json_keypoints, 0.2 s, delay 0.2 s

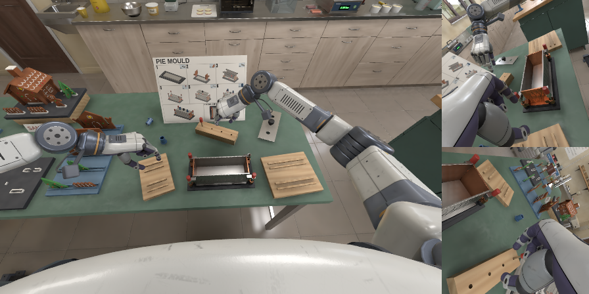R 599 -42 140, 25 15 -96, -25 96 8, 27, tips 15 18 124, 15 76 126, 6 43 74, -10 40 66, -22 39 59. L 401 210 178, -3 -26 -96, -40 89 -23, 26, tips 15 -18 124, 15 -75 126, 7 -44 74, -10 -40 66, -22 -39 59. Base. Head -3 55. Camera 122 -4 646, 57 -3 -82, -5 -100 0
{"right": {"points": [569.7, -59.1, 254.7, 605.3, -64.2, 137.9, 593.6, -18.9, 141.7], "thumb": [15.1, 17.7, 124.1], "index": [15.3, 75.9, 125.6], "middle": [6.2, 43.5, 73.9], "ring": [-9.6, 40.0, 65.7], "little": [-21.6, 39.0, 59.1]}, "left": {"points": [405.2, 241.9, 293.5, 392.2, 230.7, 172.5, 410.7, 189.6, 183.1], "thumb": [15.0, -18.3, 124.2], "index": [15.2, -75.3, 125.5], "middle": [6.7, -43.9, 73.8], "ring": [-9.9, -40.2, 65.8], "little": [-21.6, -39.0, 59.4]}, "base": [0.0, 0.0, 0.000], "head": [-0.051, 0.961]}

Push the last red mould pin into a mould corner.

{"right": {"points": [607.9, 8.3, 230.0, 665.2, 12.7, 122.0, 643.7, 54.8, 122.7], "thumb": [15.0, 17.8, 124.1], "index": [15.3, 76.4, 125.6], "middle": [6.2, 43.6, 73.3], "ring": [-9.7, 40.5, 65.2], "little": [-21.4, 39.1, 58.7]}, "left": {"points": [425.9, 308.0, 302.6, 397.0, 273.6, 188.9, 424.2, 238.2, 202.2], "thumb": [14.7, -17.9, 124.7], "index": [15.2, -76.1, 124.7], "middle": [6.7, -43.9, 73.9], "ring": [-9.9, -40.2, 65.4], "little": [-21.6, -39.1, 59.8]}, "base": [0.0, 0.1, 0.000], "head": [-0.052, 0.961]}
